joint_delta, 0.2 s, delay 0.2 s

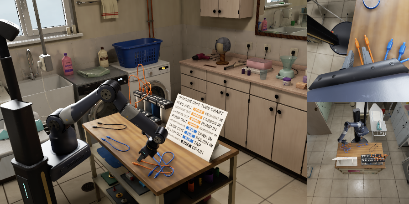R joints 73 65 64 12 87 15, 232 -401 58, 3 60 -80, 100 -4 0, 28. Torso joints 531. Base. Camera -859 -1200 935, 78 50 -37, 51 -86 -6

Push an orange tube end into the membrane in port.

R497504516502488493500
